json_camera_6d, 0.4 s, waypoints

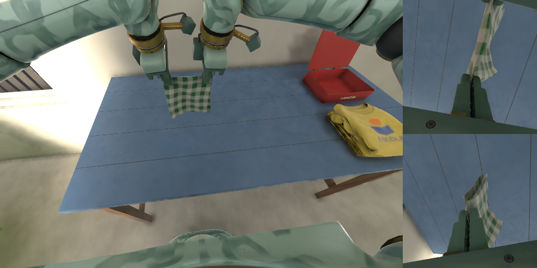R 13 -165 430, -13 33 93, 11 94 -32, 3. L -98 -157 424, 7 30 95, 10 95 -31, 3. Base. Head -7 54. Camera 509, 0 -58 -81
{"right": {"position": [0.013, -0.165, 0.430], "rotation": [0.985, -0.062, 0.161, 0.112, 0.941, -0.319], "gripper": 0.003}, "left": {"position": [-0.098, -0.157, 0.424], "rotation": [0.992, -0.120, -0.035, 0.103, 0.946, -0.308], "gripper": 0.003}, "base": [0.000, 0.000, 0.000], "head": [-0.120, 0.949]}

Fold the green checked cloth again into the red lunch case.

{"right": {"position": [0.014, -0.165, 0.431], "rotation": [0.985, -0.061, 0.162, 0.111, 0.941, -0.319], "gripper": 0.000}, "left": {"position": [-0.096, -0.158, 0.423], "rotation": [0.992, -0.118, -0.034, 0.102, 0.946, -0.308], "gripper": 0.000}, "base": [0.013, -0.111, -0.004], "head": [-0.119, 0.946]}
